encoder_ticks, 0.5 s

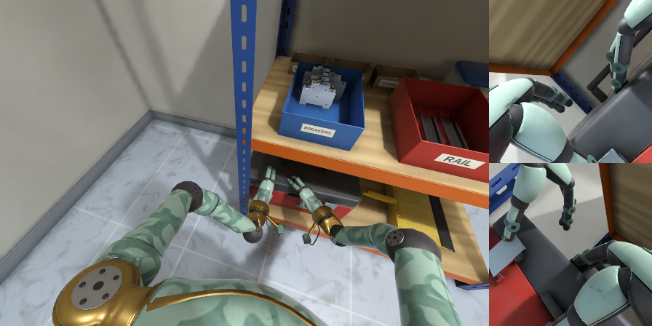R joints 79 12 21 70 -59 60 -2, 488 -38 249, 50 46 -73, 54 50 68, 81, tips 13 -10 103, 19 89 104, 5 90 105. L joints 65 11 54 85 -22 92 -51, 483 53 281, 76 4 -65, -65 -3 -76, 78, tips 13 5 105, 18 -84 105, 3 -87 105. Torso joints 133. Camera 119 23 866, 57 19 -80, 32 -95 0
2946,2182,2285,2843,1374,2728,2025,81,13,-10,103,19,89,104,5,90,105,2791,2178,2663,3021,1801,3091,1470,78,13,5,105,18,-84,105,3,-87,105,133

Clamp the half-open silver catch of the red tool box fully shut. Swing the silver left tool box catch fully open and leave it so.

2944,2175,2279,2835,1376,2700,2033,71,13,-10,103,17,71,109,4,67,106,2748,2170,2640,3068,1796,3158,1474,65,13,-1,105,18,-75,105,3,-78,105,132
